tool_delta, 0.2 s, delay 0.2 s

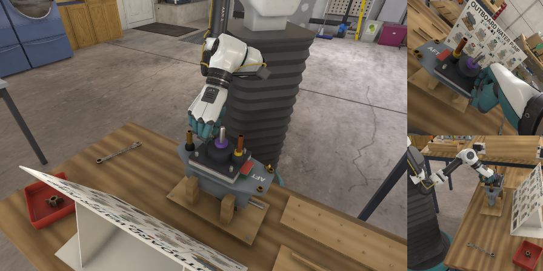R 23 367 462, 0 100 0, -48 0 -88, 3, tips 17 33 107, 18 59 109, 6 43 74, -10 40 66, -21 39 59. Base. Camera 562, 1 61 79, 100 -1 0

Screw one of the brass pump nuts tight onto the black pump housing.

R501498500501500561497t502516492i503485490m500501495r500501495l501500497 B500500500
